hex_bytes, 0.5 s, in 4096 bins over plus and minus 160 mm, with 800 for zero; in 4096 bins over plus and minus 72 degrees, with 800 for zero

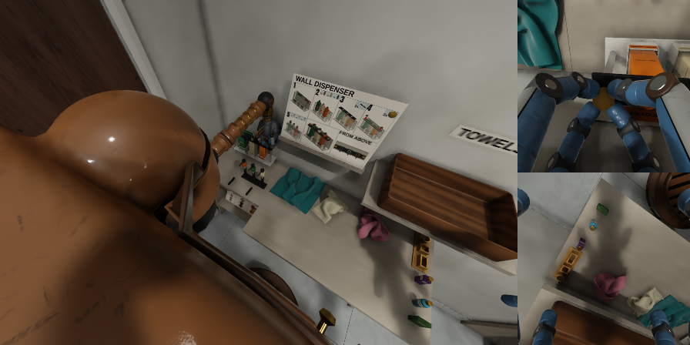R 640 478 -79, 0 100 0, -70 0 71, 195, tips 0 -110 179, 109 0 179, 0 109 179, -109 0 179. L 72 747 772, 14 99 -5, -97 13 -21, 20, tips 0 20 178, 20 0 177, 0 -20 177, -20 0 177. Base. Head 45 53. Camera 946, 0 80 60, 100 0 0

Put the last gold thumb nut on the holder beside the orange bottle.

8048007FE8008008000008008008008008008008008008008008008008087EB824800800800F93800800800800800800800800800800800800800800800800800
